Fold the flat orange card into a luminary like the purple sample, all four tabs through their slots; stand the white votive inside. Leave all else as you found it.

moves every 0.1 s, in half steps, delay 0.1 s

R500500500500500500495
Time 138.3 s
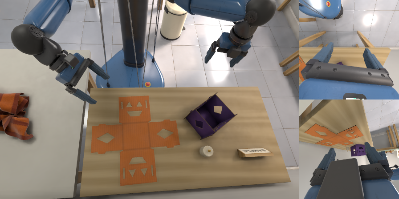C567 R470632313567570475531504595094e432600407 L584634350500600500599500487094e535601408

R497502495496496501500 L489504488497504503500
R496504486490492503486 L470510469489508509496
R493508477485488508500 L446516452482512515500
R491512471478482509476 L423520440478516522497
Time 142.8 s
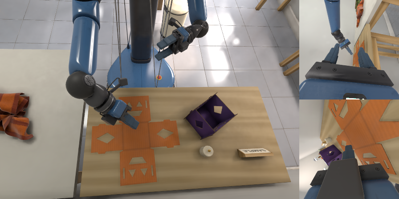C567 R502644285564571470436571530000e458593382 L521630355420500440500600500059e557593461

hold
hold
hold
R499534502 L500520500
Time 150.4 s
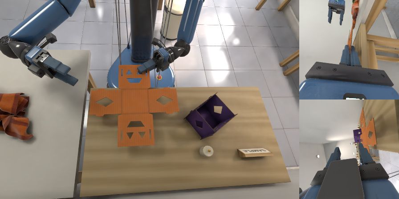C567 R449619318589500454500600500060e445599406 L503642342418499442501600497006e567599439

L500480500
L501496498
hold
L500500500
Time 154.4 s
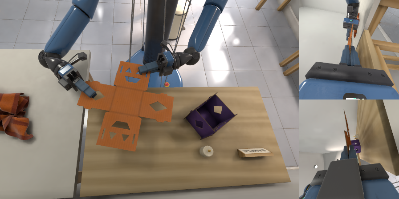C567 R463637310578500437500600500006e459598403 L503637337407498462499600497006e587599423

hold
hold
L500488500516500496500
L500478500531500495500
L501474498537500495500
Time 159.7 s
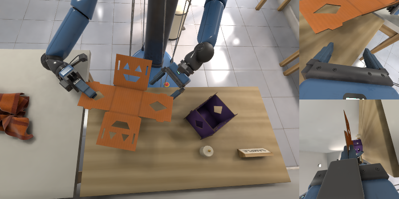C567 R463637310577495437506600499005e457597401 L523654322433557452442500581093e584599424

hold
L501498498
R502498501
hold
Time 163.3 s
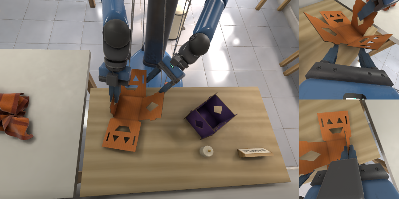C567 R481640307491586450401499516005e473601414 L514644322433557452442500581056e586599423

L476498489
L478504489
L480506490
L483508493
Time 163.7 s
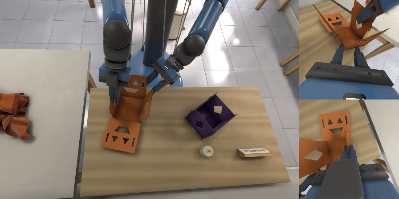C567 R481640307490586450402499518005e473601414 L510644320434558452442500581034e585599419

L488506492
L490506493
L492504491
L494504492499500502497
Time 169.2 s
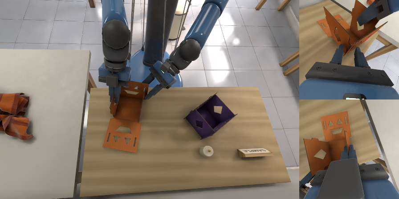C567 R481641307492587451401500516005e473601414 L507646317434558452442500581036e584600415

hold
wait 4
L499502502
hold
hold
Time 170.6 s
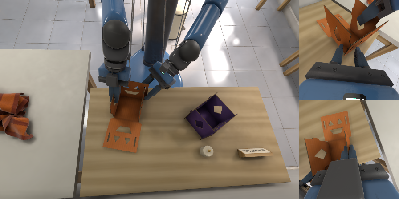C567 R481641307492587451401500516005e473601414 L507647317434558452442500581036e583600414

L497500489
L499500491
hold
hold
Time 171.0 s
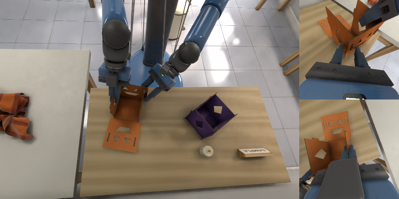C567 R481641307491587451401500517005e473600414 L506647315433558453442500581036e582600412

L499500496
L498500493
hold
hold
hold
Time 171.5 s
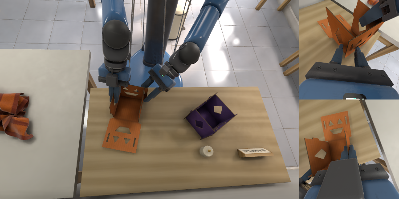C567 R481641307491587451401500517005e473600414 L506647314433558453442500582036e582600412

L532498518
R501498502498496499500 L562498536500498500483
R498490508487490500500 L565506526
R494482513474484502500 L549514503499500502471
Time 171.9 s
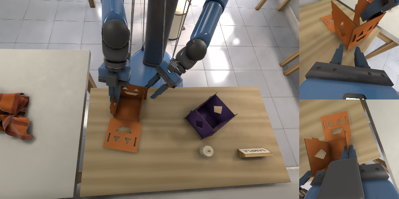C567 R481640307493586450401500515005e473601414 L515647319434558453442500581036e584600418

R492480512472478502500 L527518479
R489482507475474501500 L507516464500500500479
R487488500479470500500 L495512461
R487492494484468499500 L492508466
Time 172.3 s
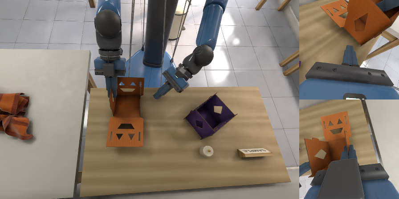C567 R479636310503575434400501497005e471601427 L520650314433557452442500582000e582600418

R486492491488466498500 L490504470
R486494491492464498500 L487502473
R486496491492464498500 L485498473
R486498490492464498500 L487500475
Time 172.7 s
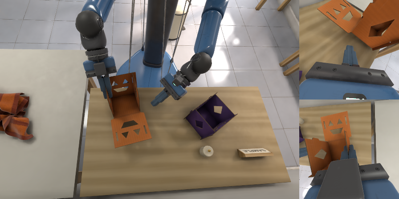C567 R476635308522569431404501471005e472601428 L517651308433557453442500581000e580601411

R488498490494464498500 L493500483
R488498490494464498500
R490498491494464498500
R492496491496462499500
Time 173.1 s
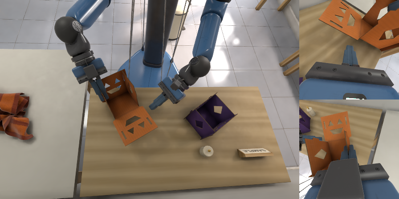C567 R473635306542565436416501446005e472601421 L516651304433557453442500581000e579601407

R495498490498462501500
R495500488499464502500
R498500487500464500500
R498500487500464500500
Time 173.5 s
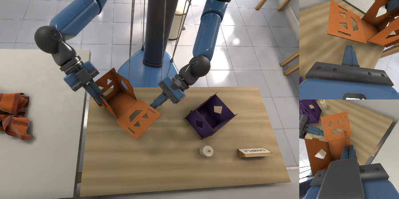C567 R472635303558564449434500425005e467600409 L516651305433557452442500581000e579601407

R498500487500464500500
R497498489500464500500
R495498488502464501500
R495500488502464501500
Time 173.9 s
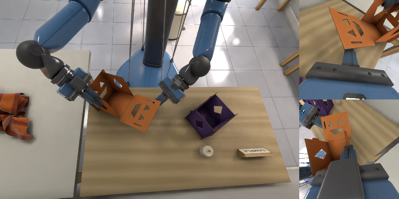C567 R472635300570563467458500409005e461596396 L516651305433557452442500581000e579601407

R495500488500464500500
R497500489501466502500 L500498500
R507506492504478514500 L498490501
R518514495504492526500 L493480502
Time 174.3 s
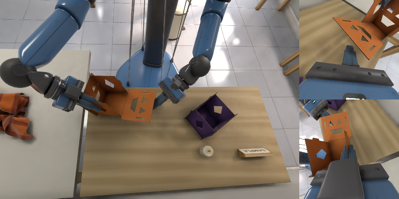C567 R471635298575565487483500402005e456590381 L516651304433557452442500581000e579601407

R521518498505500533500 L491476503
R521518498505502533500 L491476503
R521518498505500531500 L491476503
R518516495504500528500 L485476502
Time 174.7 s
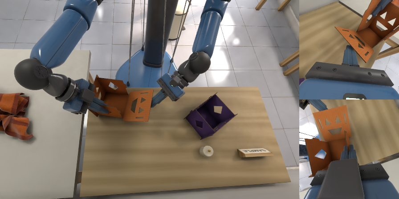C567 R476639297558581491484500401005e461590380 L514646305433557452442500581000e579601408

R509510497502500520500 L470464503
R502504499 L456452505
L449456509
L446466511
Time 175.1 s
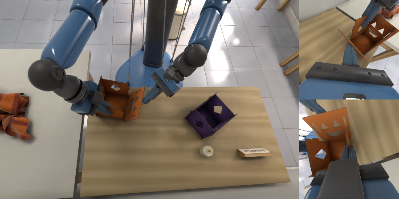C567 R478640297549587492484500401005e464590380 L507638306433557452442500581000e579601407

L453476509500500500500
L465484506
L472490504
L478496504
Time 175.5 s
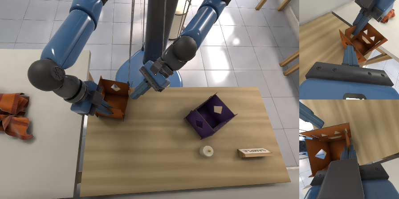C567 R478640297549587492484500401005e464590380 L497633308434557452442500581000e578601404

L484498504
L489500503
hold
hold
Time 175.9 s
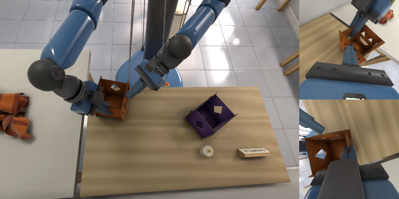C567 R478640297549587492484500401005e464590380 L494633308434557452442500581000e577601403

hold
L510486501496514493513
R502502501500502500520 L523472501494528486526
L528466496493532481500
R500502500 L529468494493532481536
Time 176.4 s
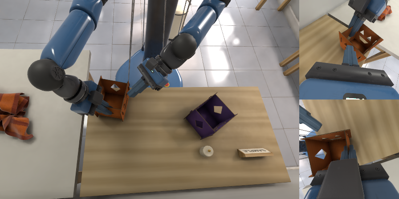C567 R478640297549587492484500401005e464590380 L497630308432560458450505587000e577601402

L530474490493532481500
R498496501499500502500 L532476485493532483520
R482468503495500503500 L535480481493530483500
R463438505489500501503 L536482480493530483508
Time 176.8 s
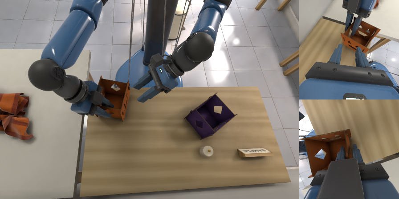C567 R478640297549587492484500401025e464590380 L503624306432567471474515595043e574600395

R451430510484500499500 L536482480493530481500
R448436513480500498507 L536482478493530481507
R444450518477498493500 L537482476493530483500
R440464524474498490507 L537484476493530483504
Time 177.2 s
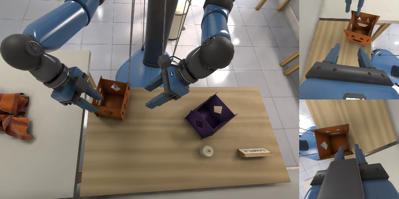C567 R468626298549585481483488402035e461592385 L511620302436575482499523597058e572599385

R438470525472500489500 L539486474493530481500
R437472527473500487507 L540488472493528481503
R439472527473498487500 L542492473493528483500
R444472525474498490500 L544496472493530483500
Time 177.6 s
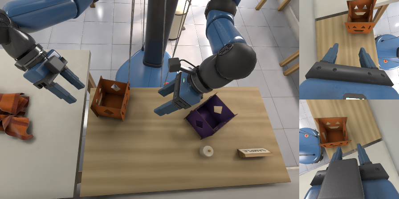C567 R454619304556575465482470406049e457595393 L520617296444582491524526593065e571595374

R466484515485500493500 L547500469493530483500
R489494503494500498500 L545502468493530483500
L548504467493530483500
L548504467491530483500
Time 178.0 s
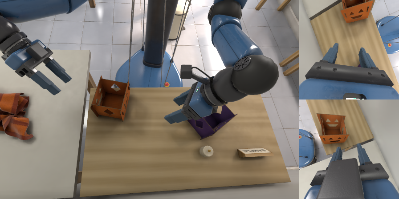C567 R446615307560567456481459411049e455596397 L530616290454589499548527583065e571591364

L548504467489528482500
L548502467489528482500
L548502467489530482500
L548504467489530482500
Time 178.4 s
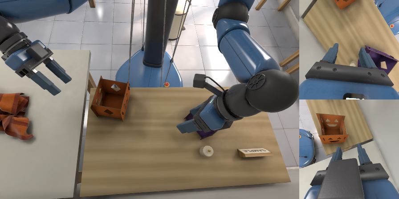C567 R447615307559568456481459411049e455596397 L541617282466594501569524568065e571587357

L550504465491530483500
L550502465493528481500
L550502467496528480500
L548502467496530480500
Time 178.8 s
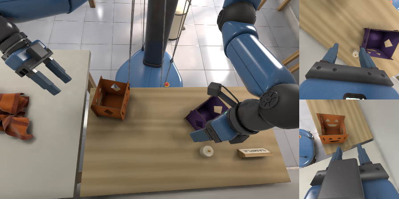C567 R447615307559568456481459411049e455596397 L552618275479598501585518549065e572583350

L549504465495530482500
L548510467495528482500
L542534471496526484500
L535562475496522486500
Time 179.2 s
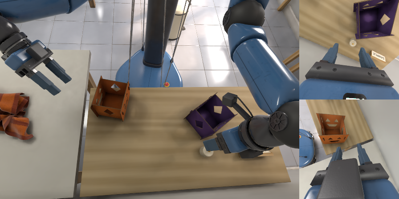C567 R446615307559568456481459411049e455596397 L563620267494600502596506528065e573578344

L521584486496512493500
L506590495
L499562502
L499524502
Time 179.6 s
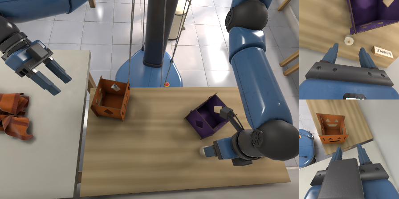C567 R447615307559568456481459411049e455596397 L568636264500600500598500518065e574577343

hold
hold
hold
L497526503
